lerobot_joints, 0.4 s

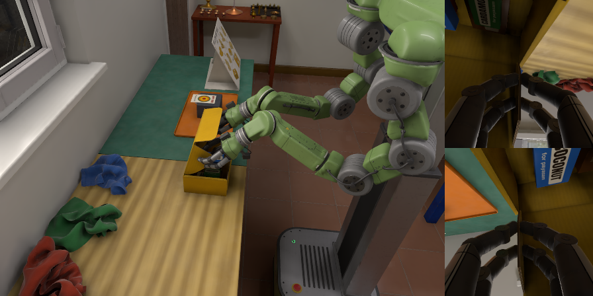R joints -24 -36 64 81 -7 -76 -30, 563 -104 148, 78 -12 -62, 20 98 6, 0, tips 18 -6 146, 18 7 145, -18 9 147, -18 -4 146. L joints -23 -31 55 87 -5 -78 -31, 565 101 147, 78 11 -61, -19 98 -6, 0, tips 19 7 146, 18 -6 146, -18 -9 147, -18 4 145. Torso joints 721. Base. Camera 423 941 877, 8 -78 -62, -99 -11 2
{"right_j1.pos": -23.7, "right_j2.pos": -36.1, "right_j3.pos": 64.2, "right_j4.pos": 80.7, "right_j5.pos": -6.8, "right_j6.pos": -76.1, "right_j7.pos": -29.9, "right_grip.pos": 0, "right_thumb_x.pos": 18.2, "right_thumb_y.pos": -6.0, "right_thumb_z.pos": 146.3, "right_index_x.pos": 18.4, "right_index_y.pos": 7.0, "right_index_z.pos": 145.3, "right_middle_x.pos": -18.4, "right_middle_y.pos": 9.1, "right_middle_z.pos": 146.6, "right_ring_x.pos": -18.4, "right_ring_y.pos": -4.1, "right_ring_z.pos": 145.7, "left_j1.pos": -23.4, "left_j2.pos": -31.2, "left_j3.pos": 55.5, "left_j4.pos": 87.0, "left_j5.pos": -4.7, "left_j6.pos": -78.1, "left_j7.pos": -31.3, "left_grip.pos": 0, "left_thumb_x.pos": 18.7, "left_thumb_y.pos": 6.8, "left_thumb_z.pos": 146.3, "left_index_x.pos": 18.4, "left_index_y.pos": -6.1, "left_index_z.pos": 145.6, "left_middle_x.pos": -18.4, "left_middle_y.pos": -9.1, "left_middle_z.pos": 146.5, "left_ring_x.pos": -18.4, "left_ring_y.pos": 4.3, "left_ring_z.pos": 145.2, "t1.pos": 720.6, "forward.pos": 0.0, "left.pos": 0.0, "turn_left.pos": 0.0}

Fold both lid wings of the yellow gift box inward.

{"right_j1.pos": -27.0, "right_j2.pos": -40.2, "right_j3.pos": 51.0, "right_j4.pos": 86.8, "right_j5.pos": -32.6, "right_j6.pos": -53.0, "right_j7.pos": -19.3, "right_grip.pos": 0, "right_thumb_x.pos": 18.6, "right_thumb_y.pos": 10.4, "right_thumb_z.pos": 137.9, "right_index_x.pos": 18.4, "right_index_y.pos": -12.9, "right_index_z.pos": 134.4, "right_middle_x.pos": -18.4, "right_middle_y.pos": -17.2, "right_middle_z.pos": 132.2, "right_ring_x.pos": -18.4, "right_ring_y.pos": 16.2, "right_ring_z.pos": 133.0, "left_j1.pos": -26.1, "left_j2.pos": -35.4, "left_j3.pos": 43.1, "left_j4.pos": 92.1, "left_j5.pos": -29.2, "left_j6.pos": -53.0, "left_j7.pos": -23.4, "left_grip.pos": 0, "left_thumb_x.pos": 18.8, "left_thumb_y.pos": -10.1, "left_thumb_z.pos": 137.7, "left_index_x.pos": 18.4, "left_index_y.pos": 15.3, "left_index_z.pos": 134.5, "left_middle_x.pos": -18.4, "left_middle_y.pos": 16.3, "left_middle_z.pos": 133.6, "left_ring_x.pos": -18.4, "left_ring_y.pos": -14.3, "left_ring_z.pos": 134.3, "t1.pos": 720.5, "forward.pos": 0.0, "left.pos": 0.2, "turn_left.pos": 0.0}
